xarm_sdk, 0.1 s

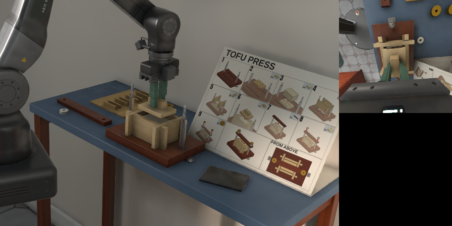R 489 -18 132, 0 0 -100, 94 35 0, 21. Camera -157 -1283 698, 44 81 -39, 89 -45 7
arm.set_servo_cartesian([488.9, -17.6, 132.2, -179.9, 0.1, 110.2])
arm.set_gripper_position(162)

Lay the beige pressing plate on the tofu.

arm.set_servo_cartesian([488.4, -17.2, 129.6, -179.9, 0.1, 110.2])
arm.set_gripper_position(0)
